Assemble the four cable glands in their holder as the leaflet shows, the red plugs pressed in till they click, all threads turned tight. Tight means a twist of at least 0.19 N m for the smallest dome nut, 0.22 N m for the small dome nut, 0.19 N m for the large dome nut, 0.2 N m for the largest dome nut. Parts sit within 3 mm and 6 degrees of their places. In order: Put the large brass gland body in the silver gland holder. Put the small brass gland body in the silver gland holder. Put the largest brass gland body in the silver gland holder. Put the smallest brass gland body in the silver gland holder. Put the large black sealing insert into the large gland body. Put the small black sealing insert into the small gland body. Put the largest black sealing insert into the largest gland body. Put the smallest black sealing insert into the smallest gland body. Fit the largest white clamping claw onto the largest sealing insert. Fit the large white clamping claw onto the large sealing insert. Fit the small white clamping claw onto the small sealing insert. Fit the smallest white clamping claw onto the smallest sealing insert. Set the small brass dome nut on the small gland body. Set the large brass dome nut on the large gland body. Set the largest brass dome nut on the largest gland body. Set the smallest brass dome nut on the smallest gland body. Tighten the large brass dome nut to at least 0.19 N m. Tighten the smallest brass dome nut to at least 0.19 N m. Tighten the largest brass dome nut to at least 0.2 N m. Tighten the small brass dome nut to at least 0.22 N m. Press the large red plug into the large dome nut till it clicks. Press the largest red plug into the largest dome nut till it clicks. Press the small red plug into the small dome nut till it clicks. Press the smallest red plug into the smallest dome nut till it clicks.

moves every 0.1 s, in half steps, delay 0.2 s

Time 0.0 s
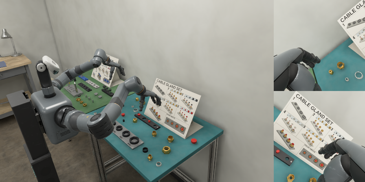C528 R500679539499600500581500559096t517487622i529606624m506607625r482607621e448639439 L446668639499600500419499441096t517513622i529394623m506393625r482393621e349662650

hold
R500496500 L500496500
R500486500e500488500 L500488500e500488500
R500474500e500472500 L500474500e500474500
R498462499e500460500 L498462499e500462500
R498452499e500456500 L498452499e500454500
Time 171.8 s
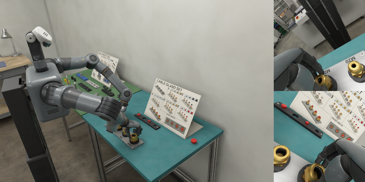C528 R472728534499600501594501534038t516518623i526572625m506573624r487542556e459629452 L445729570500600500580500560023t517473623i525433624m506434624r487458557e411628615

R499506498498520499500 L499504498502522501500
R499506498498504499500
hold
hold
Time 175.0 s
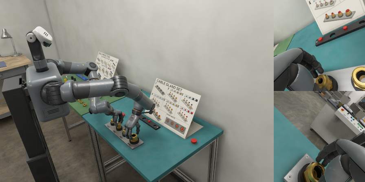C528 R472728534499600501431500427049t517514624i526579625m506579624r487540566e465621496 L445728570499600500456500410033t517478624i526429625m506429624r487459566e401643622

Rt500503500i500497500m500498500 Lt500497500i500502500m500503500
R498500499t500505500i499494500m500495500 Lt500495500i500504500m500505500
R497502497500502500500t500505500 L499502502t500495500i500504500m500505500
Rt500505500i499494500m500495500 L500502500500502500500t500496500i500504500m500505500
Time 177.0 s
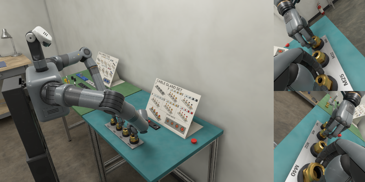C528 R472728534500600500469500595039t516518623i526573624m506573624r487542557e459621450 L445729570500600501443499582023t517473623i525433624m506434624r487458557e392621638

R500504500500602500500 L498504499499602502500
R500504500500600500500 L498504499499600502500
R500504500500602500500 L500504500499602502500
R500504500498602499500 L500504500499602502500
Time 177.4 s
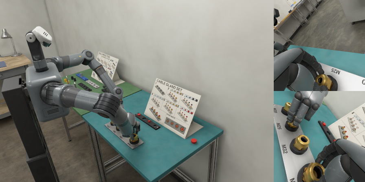C528 R472728534499600500544500590039t516518623i526573624m506573624r487542557e457620446 L445729570501600501516499599023t517473623i525433624m506434624r486457557e400625630

R500504500498600499500 L500504500499600502500
R500504500498602499500e517550550 L498504499501602502500
R500504500499596498500 L498504499502596501500
R498502499499560498500 L500504500502560501500
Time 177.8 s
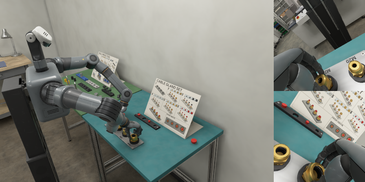C528 R472728534499600500590501544039t516518623i526573624m506573624r487542557e458627449 L445729570500600500573500568023t517473623i525433624m506434624r486457557e408627619

Rt504517497r500501499 L500504500501520502500
R499504502 L498504499
R500504500 L499504498
hold
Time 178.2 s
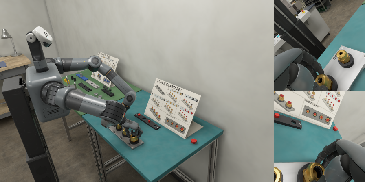C528 R472728533499600500600501500038t516518623i526573624m506573624r486543557e460634456 L445729570499600500596501528023t517473623i525433624m506434624r486457557e414628609

Rt503515498i499492499m500495499 L498504499500500500500t501487497m500506498
R499500502500502500500t501507499i500496499m500498499 L500500500t500494499i500502500m500503499
R498498501t499500500i500500499m500501500 L501498498500502500500t500501500i500499500m500499500
R498498501500490500500t500499500i500501500 L502498499500490500500i500499500
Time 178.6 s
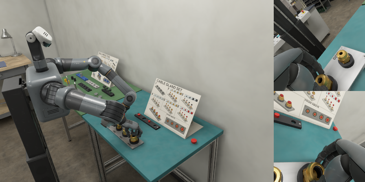C528 R472728533500600500600500500039t517518623i526573625m506573624r486543556e460634456 L445729570499600500596500528023t517474623i525433624m506434624r486457557e414628609

R499498502500472500500t500498500i500501500m500502500 L501498498500472500500t500502500i500499500m500498500
R500498500500444500500t500498500i500501500m500502500e494464469 L498498499500444500500t500502500i500498500m500498500
R498498499500416500500t500497500i500503500m500503500 L498498501500418500500t500502500i500497500m500497500
R498498499500402500500t500497500i500502500 L498500501500402500500i500498500
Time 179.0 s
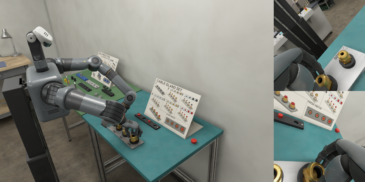C528 R472728534499600500599501514043t517516623i526576624m506575624r486543556e459630453 L445729570499600501591500542028t516476623i525431624m506432624r486457557e411628613

R498500499502398501500t500499500i500502500m500502500r500499502e484460462 L500500500501398498500t500501500i500501500
R500500500502396501500m500502500r500498506 L500500500499396498500i500501500m500498500r500501505
R501500498501398502500r500498506 L500500500498398499500i500499500
R501498498501398502500i500501500r500499506 L498500499498398499500r500501505
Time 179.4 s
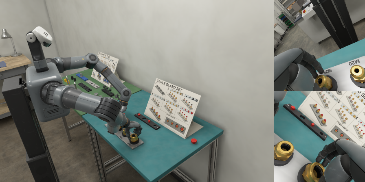C528 R472728534500600500564500576048t517514623i526578624m506578624r486542557e456622445 L445729570500600502540499591031t516477623i526430624m506430624r486457557e401626629

R501498498500396500500r500499505 L500498500498396499500r500501505
R501500498499398502500 L500498500499398498500r500501505
R502500499499398502500 L501500498501396498500
R502498501499398502500r500500501 L499500498500396500500e504472499
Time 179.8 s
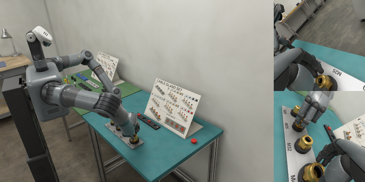C528 R472728533501600500493500600049t517514623i526579624m506579624r487540565e459619450 L445729570499600501466499594033t516478623i526429624m506428625r487459564e391622638

R502498501499398502500 L501498498498398499500e512486493
R502500501499398502500 L499500502501398498500
R501498502500396500500 L499500502502396499500
R501500504500398500500 L498502501502398501500e531536471
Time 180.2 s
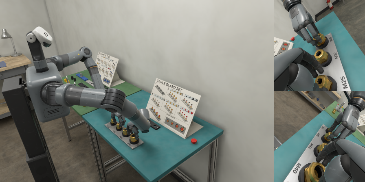C528 R472728533500600500433500574049t517514623i526579624m506579624r487540566e463620460 L445729570499600500414499552033t516478623i526429624m506428625r487460566e392618638

R501498504498398499500 L496502499502398501500
R499500502498398499500 L499500498502400501500e532556459
R501500502498398499500 L499500498504398501500
R499500502498396499500 L501500498504396499500e526568451
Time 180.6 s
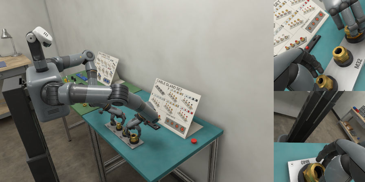C528 R472728533500600501400500507049t517514623i526579624m506579624r487540566e466623478 L445729570499600500403499477033t516478623i526429624m506428625r487460567e398625633

R499498504498398499500 L499500498502398501500
R499498504498428499500 L499500498502428501500e512546464
R499498502498470499500 L499500498502470501500
hold
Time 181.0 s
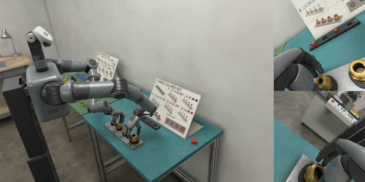C528 R472728533499600501424500435049t517514623i526579624m506579624r487540566e465622494 L445729570500600500446499416033t516478623i526429624m506428625r487460567e402639624

L501500498502500501500
R499500502500500500500
Rt500501500i500499500m500499500 Lt500499500m500501500
Rt500505500i500495500m500495500 Lt500495500i500504500m500505500
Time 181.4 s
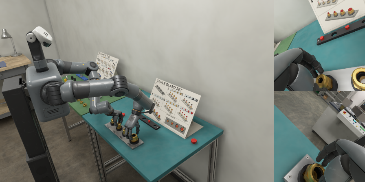C528 R472728533499600500433500426049t517514623i526579624m506579624r487540566e465621496 L445729569499600501457500410033t516478623i526429624m506428625r487460567e403641621

R498502499t500505500 L499502502
R499502498500502500500t500505500i500496500m500496500 L499502502500502500500t500496500i500504500m500505500
R499502498500504500500t500499500i500496500m500499500 L500500500500504500500t500501500i500501500m500501500
R498502499500514500500i500496500m500501500 L500500500500514500500t501495499i500501500m500502499
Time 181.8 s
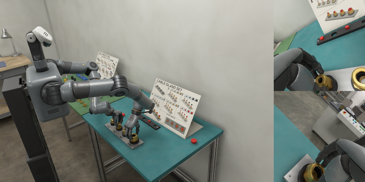C528 R472728533499600500433500426042t517517624i526575624m506575624r487540566e465621496 L445729570499600501457500410027t516475624i526431624m506432625r487460567e403641621

R500500500500528500500t500501500i500501500m500500501 L500502500500528500500t501488497i500504499m500504498r500500497
R500500500500554500500t501508499i500499500m500497500r500500499 L500502500500554500500t502483496i500506499m500507498e493466525
R500502500500582500500t501515498i500496499m500494498r500500497 L502502501498582499500t501485496i499507498m500506498r500500497e488446536
R500504500502598501500t501517497i499492499m500493498 L502504501498598499500t501485496i499508498m500507498r500500497
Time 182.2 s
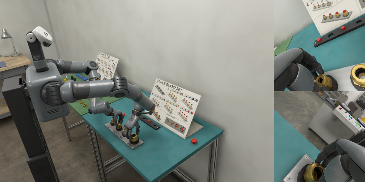C528 R472728533499600500425499434042t516516624i526573625m506575625r487540566e465622494 L445729570499600501447501415025t517474623i525432624m506433624r487459566e403639623

R500506500502602501500r500500497 L501506498500604500500r500500497e476440541
R499504502500602500500t502516497i499491498m500493498r500500497 L501506498500602500500r500500497
R500504500500602500500r500500497 L501506498498602501500
R500506500502602501500r500500497e489490414 L500504500498602501500r500499497
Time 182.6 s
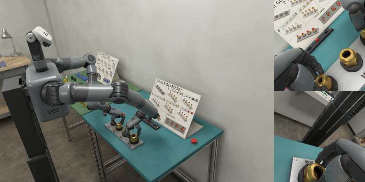C528 R472728533499600500400499496039t516518623i526574624m506573624r487540563e466625481 L445729570500600502406501467024t516473623i525433624m506434624r487459561e399627631

R499504502502602499500 L498504499498602501500
R502504501501602498500t503517497i499492499m500494499r500501497 L498504499499602502500
R502504501501600498500 L498504499499602502500r500499498
R502504501501600498500 L498506499498602501500
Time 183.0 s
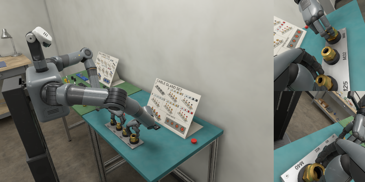C528 R472728534499600500432500573038t516518623i526573624m506572624r487540559e462621459 L445729570500600502413499550024t516473623i525433624m506434624r487459558e392619638

R502506501502602499500r500501499 L498506499498602501500
R502506499501602498500 L498506499499602502500
R502504501500600500500 L498506499499602502500
R502504501500600500500 L500506500499602504500
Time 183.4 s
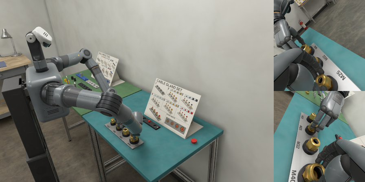C528 R472728534499600500492500600038t517518623i526573624m506572624r487542557e458620449 L445729570501600501463499593024t516473623i525433624m506434624r486458556e392622638

R502504501499602498500 L500506500501600504500
R502504501499602498500 L500506500501602502500
R500504500498600499500e514540533 L499506502500602500500
R500504500498600499500 L499506502500600500500
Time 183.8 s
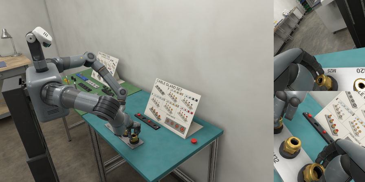C528 R472728534499600501563500578038t517518623i526573624m506572624r487542557e457622446 L445729570500600500538500593024t516473623i525433624m506434624r486458556e402626628

R500506500498600499500e517550557 L500506500502600501500
R500504500496572499500 L500506500504572501500
R499504498496530499500 L500506500501530502500
L500504500502508501500
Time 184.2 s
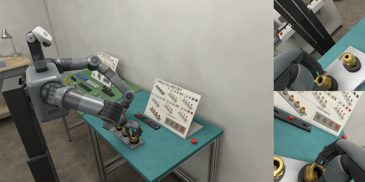C528 R472728534499600501599501513038t517518623i526573624m506572624r487542557e459632454 L445729570500600499591500541024t516474623i525433624m506434624r486458556e412628612

hold
Rt501515498i499492499m500495499r500501499 Lt502486497i500506499m500505499
R500502500t500507499i500497499m500498499r500501500 L500502500500500500500t501494499i500503500m500502500
R498498499t500499500i500500499m500500499r500499500 L502500501t500501500i500499500m500499500
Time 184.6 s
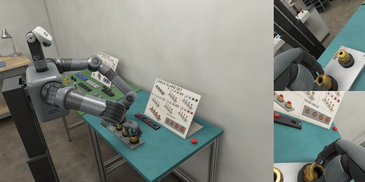C528 R472728534500600500600500499038t517518623i526573624m506572624r487542557e460634456 L445729570500600500596500528024t516474623i525433624m506434624r486458556e414628609

R498498499499490502500t500499500i500501500m500501500r500499501 L502498501500490500500
R500498500500472500500t500498500i500501500m500501500 L502498501500472500500t500501500i500498500m500498500
R498498501500444500500t500498500i500502500m500502500 L500500500500444500500t500502500i500498500m500498500
R498500501500418500500t500497500i500503500m500503500e488456455 L498500499500418500500t500502500i500498500m500498500
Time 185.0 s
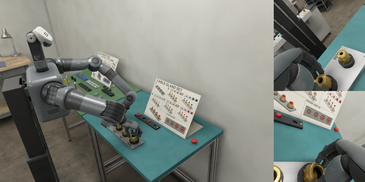C528 R472728534499600500600501505042t517516624i526575624m506574624r487542557e460633456 L446729570499600500594500533027t516475623i525431625m506433624r486458556e413628609

R498500501500402500500m500503500 L498500501500402500500i500499500
R500498500502396501500t500499500m500503500r500499502e486452463 L498500501501396498500m500498500r500501504
R500498500502396501500i500501500r500499505 L498500499499398498500t501501500i500499500r500501505
R501498498501398502500r500499505 L500498500498398499500r500500506e445482562
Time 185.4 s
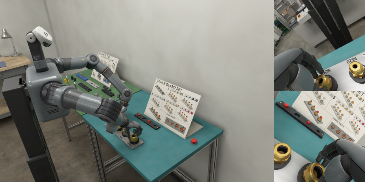C528 R472728534500600499578501562048t517514624i526578624m506577624r487542557e457626448 L445729570499600501557499582031t516477623i526429625m506430624r486458556e407628621

R501500498499398502500m500501500r500499506 L500498500498396499500m500499500r500501506
R501500498500396500500 L498500499500398500500r500501505
R501500498501396502500r500500503 L498500499498398499500
R500498500501398502500 L501498498499398498500
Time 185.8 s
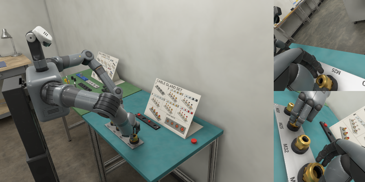C528 R472728533501600500503500600049t517514624i526579624m506579624r487540565e458619448 L445729570499600501474498597033t517478623i526429625m506429624r487459565e393623637

R502500501499398502500r500500501 L499500498501398498500r500500501
R502500501499398502500 L501500498501398498500
R501500502500398500500 L501500498501396498500
R501500502500398500500 L500500500500398500500e514534487
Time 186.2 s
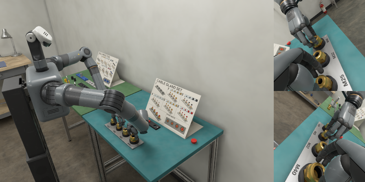C528 R472728533500600501440499580049t517514624i526579624m506579624r487540566e461620456 L445729570499600501420499560033t517478623i526428625m506428624r487460566e392618638

R499498502498396499500 L498500501502398501500
R499498502498396499500 L498502501502398501500
R501500502498396499500 L498500499502396499500e527566462
R501500502498396499500 L499500498504396499500
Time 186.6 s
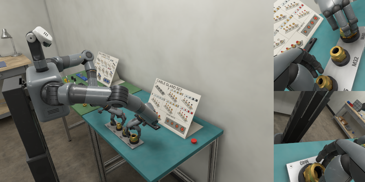C528 R472728533500600501401499516049t517514624i526579624m506579624r487540566e465623473 L445729570499600500401499487033t517478623i526428625m506428624r487460567e395624635

R501498504498396499500 L499500498504398501500e527568449
R499500502498398499500e492480574 L499502498502400501500
R499498502498428499500 L499500498502428501500
R499498504498470499500 L499498498502470501500
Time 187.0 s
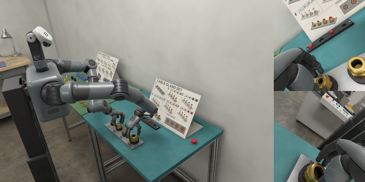C528 R472728533499600501418500443049t517514624i526579624m506579624r487540566e466623490 L445729570499600500438500422033t517478623i526428625m506428624r487460567e400638627

hold
R500500500 L501500498
hold
hold
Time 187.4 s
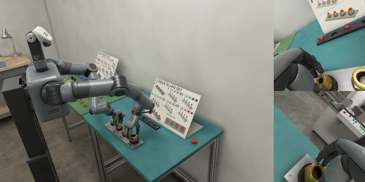C528 R472728533499600500433500426049t517514624i526579624m506579624r487540566e465621497 L445729570499600501457500410033t517478623i526428625m506428624r487460567e401644622

R498500499t500504500i500497500m500496500 L500502500t500496500i500504500m500503500
R496502499t500505500i500495500m500495500 Lt500495500i500505500m500504500
R498502499500502500500t500505500m500495500 L500502500500502500500i500505500m500504500
R499500498500506500500t500499500i500496500m500495500 L500500500500506500500t500499500m500504500
R499500498500518500500t499500500i500501500m500500501 L500500500500518500500t500501500i500500499m500504500
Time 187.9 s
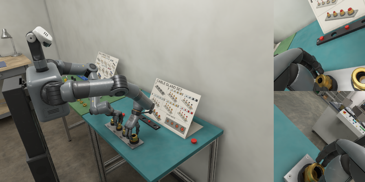C528 R472728533499600500433500426044t517516624i526576624m506576624r487540566e465621497 L445729570499600501457501410028t517475623i525431625m506431624r487460567e401645622

R500500500500536500500t500507499i500499500m500498499r500500499 L500500500500536500500t500498500i500502500m500501500
R500502500500564500500t501511499i500498500m500498499r500500497 L500502500500564500500t501491498i500505499m500501499r500500498e494456529
R500504500500588500500t501507499i500498500 L500502500500588500500t501487497i499506499m500503499r500500497
R500506500500600500500t501508499i500497500m500496499r500500497 L500502500500598500500r500500497e479436544
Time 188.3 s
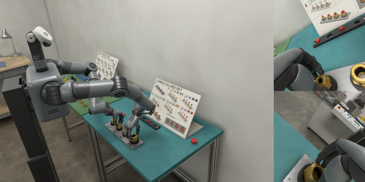C528 R472728533499600500419499441041t516517623i526574624m506574624r487540566e465623492 L445729570499600501439500421026t517475624i525433625m506434624r487460567e400639626

R500506500502602499500t501509499i500496500m500495499 L500504500498602499500t501487497i500506499m500505499r500500497
R500506500502602499500t501510499r500501498 L500504500498602501500t501485496i499507498m500505498r500500497e473442536
R500506500500600500500t502511498i500496499m500494499r500501498 L500502500499600502500m500506498r500500497
R501506498500602500500t502513498i500495499r500501498 L502504501500602500500r500500497e479458521
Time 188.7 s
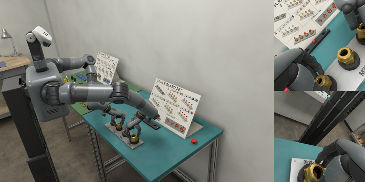C528 R472728534500600500401500511040t516517623i526573625m506574624r487540562e466624475 L445730570500600501402500482023t517474623i525434625m506434624r487459563e395626634

R501506498500602500500 L502502501498602499500
R501506498500604500500t501515498m500493499r500501498 L500502500498604501500m500505498r500499497
R501506498500602500500 L502502501498602501500
R501506498501600498500t502517498i500494499m500492499r500501497 L502504501499600502500
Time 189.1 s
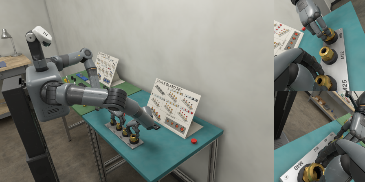C528 R472728534499600500429500570040t516517623i526573624m506574624r487541560e463622462 L445730570500600502412500547023t517474623i525435624m506434624r487459559e392620638

R502506499501602498500 L502504501499602502500r500499499
R502506499500602500500 L502502499499602502500
R502506499500602500500 L502502499498602501500
R501506498500602500500 L502504499498602501500
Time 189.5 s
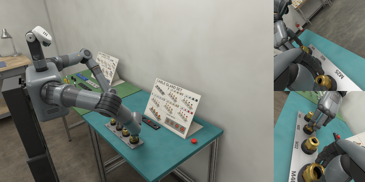C528 R472728534500600501507500600039t516518624i526573624m506574624r486543557e457620447 L445730570500600501478499597023t517474623i525434624m506434624r487458557e395623635

R500506500498600499500 L501504498499600502500
R502506501498602499500 L501502498501602502500
R502506501500602500500e514546537 L501504498501602502500
R501506498499602502500 L501504498500602500500
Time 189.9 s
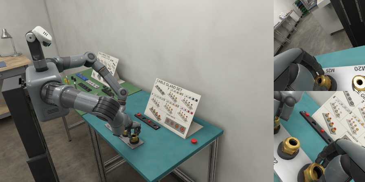C528 R472728534500600501567500574039t516518624i526573624m506574625r486543557e456623445 L445730570500600500543500590023t517474623i525434624m506434624r486458557e403626626

R500506500498596501500 L501502498500596500500
R498506499496558499500e511530541 L501502498501558502500
R498506499498520499500 L501504496501520502500
hold
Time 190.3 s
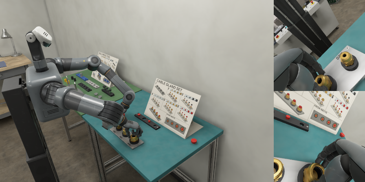C528 R472728534499600501600501508039t516518624i526573624m506574625r486543557e459633454 L445730570500600500593500537023t517474623i525434624m506434624r486458557e413628611

hold
R499502498t502512498i500495499m500494499 L501500498500500500500t501489498i500505499m500504499
R498500499t501504500i500498500m500498500 L501496498t500496500i500502500m500501500
R498500499499486502500t500499500i500501500m500501500 L501496498500486500500t500501500i500499500m500499500
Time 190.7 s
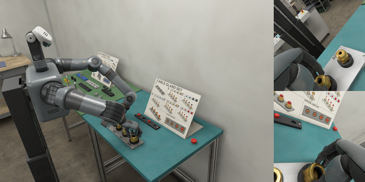C528 R472728534500600500600500499039t516518624i526573624m506574625r486543557e460634456 L445730570500600501596500528023t517474623i525434624m506434624r486458557e414628608

R498500499500464500500t499498500 L501498498500464500500t500501500i500499500
R498500499500434500500t499498500i500501500m500502500 L501498498500436500500t500502500i500498500m500498500
R500500500500410500500t500498500i500502500m500503500e486456454 L500498500498412499500t500502500i500498500m500498500
R500500500502400501500t500496500i500504500m500504500 L498500499498400499500t500502500i500498500m500497500
